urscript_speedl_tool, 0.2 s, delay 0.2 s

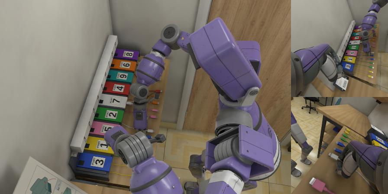R 2 1221 663, 14 99 3, -13 5 -99, 4, tips 18 33 106, 18 62 107, 6 43 74, -10 40 66. L -72 818 380, 0 100 0, 58 0 -82, 4, tips 18 -33 107, 18 -61 108, 6 -43 74, -10 -40 66. Base. Camera 2078, 0 82 58, 100 0 0

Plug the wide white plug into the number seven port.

speedl(in_tool([0.003, 0.000, 0.000, 0.00, 0.00, 0.00]), a=5) # right
rq_move(245) # right
set_thumb([0.000, 0.000, 0.000]) # right
set_index([0.000, 0.000, 0.000]) # right
set_middle([0.000, 0.000, 0.000]) # right
set_ring([0.000, 0.000, 0.000]) # right
speedl(in_tool([0.000, 0.000, 0.000, 0.00, 0.00, 0.00]), a=5) # left
rq_move(243) # left
set_thumb([0.000, 0.000, 0.000]) # left
set_index([0.000, 0.000, 0.000]) # left
set_middle([0.000, 0.000, 0.000]) # left
set_ring([0.000, 0.000, 0.000]) # left
set_base([0.000, 0.000, 0.00])
